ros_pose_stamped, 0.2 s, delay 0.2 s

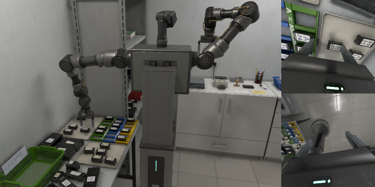R 338 -307 1389, 0 0 -100, 0 -100 0, 110. L 131 570 837, 0 0 -100, 5 100 0, 86. Base. Camera -1336 -99 1729, 91 15 -37, 16 -99 -1
right_pose: {position: {x: 0.3385, y: -0.3067, z: 1.3886}, orientation: {x: -1.000, y: 0.001, z: 0.000, w: 0.000}}
right_gripper: {position: 0.1100}
left_pose: {position: {x: 0.1315, y: 0.5705, z: 0.8374}, orientation: {x: -0.026, y: -1.000, z: 0.000, w: 0.001}}
left_gripper: {position: 0.0863}
base: {forward: 0.0000, left: 0.0000, turn_left: 0.000}

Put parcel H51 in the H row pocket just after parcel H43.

right_pose: {position: {x: 0.3389, y: -0.3066, z: 1.3886}, orientation: {x: -1.000, y: 0.001, z: 0.000, w: 0.000}}
left_pose: {position: {x: 0.1210, y: 0.6768, z: 0.8373}, orientation: {x: -0.026, y: -1.000, z: -0.001, w: 0.001}}
